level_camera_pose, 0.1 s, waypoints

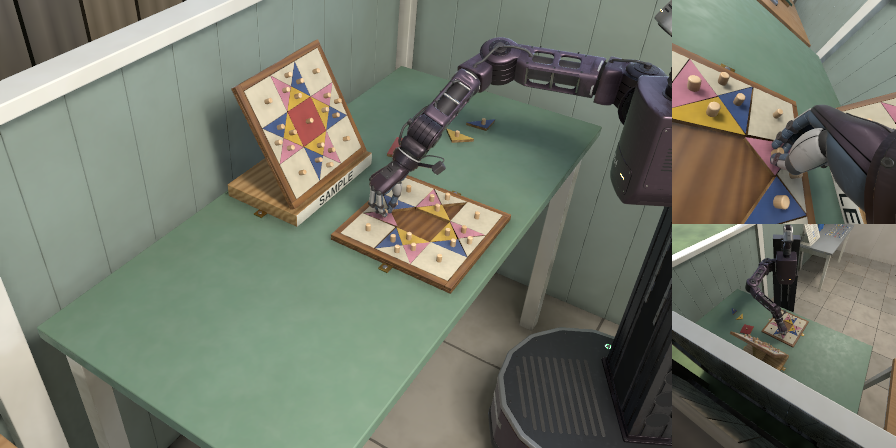R 120 977 1265, 0 100 0, -89 0 -45, 5, tips 13 29 105, 20 45 105, 5 47 106, -8 35 49, -18 34 45. Base. Camera 1011, 0 63 78, 100 -1 0
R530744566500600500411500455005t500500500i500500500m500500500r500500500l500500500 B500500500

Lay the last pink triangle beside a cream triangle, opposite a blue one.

R529745566500600500411500455001t499507498i499499499m500495498
